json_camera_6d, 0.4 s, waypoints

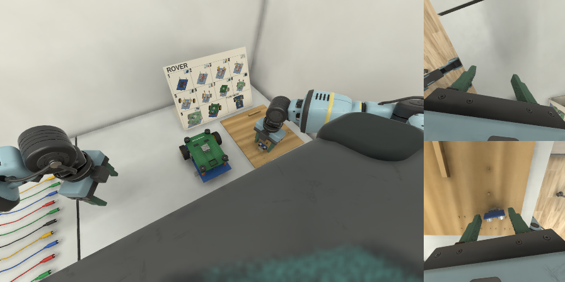R 228 16 707, 1 59 81, 66 60 -45, 59. L -308 137 468, 0 58 81, 1 -81 58, 78. Base. Camera 1371, 0 -59 -81
{"right": {"position": [0.228, 0.016, 0.707], "rotation": [0.748, -0.539, 0.387, 0.663, 0.601, -0.445], "gripper": 0.059}, "left": {"position": [-0.308, 0.137, 0.468], "rotation": [-1.000, -0.013, 0.006, 0.014, -0.811, 0.585], "gripper": 0.078}, "base": [0.000, 0.000, 0.000]}

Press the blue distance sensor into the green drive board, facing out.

{"right": {"position": [0.228, 0.019, 0.710], "rotation": [0.748, -0.540, 0.386, 0.663, 0.602, -0.445], "gripper": 0.059}, "left": {"position": [-0.308, 0.138, 0.469], "rotation": [-1.000, -0.013, 0.006, 0.014, -0.811, 0.585], "gripper": 0.078}, "base": [0.000, 0.000, 0.000]}
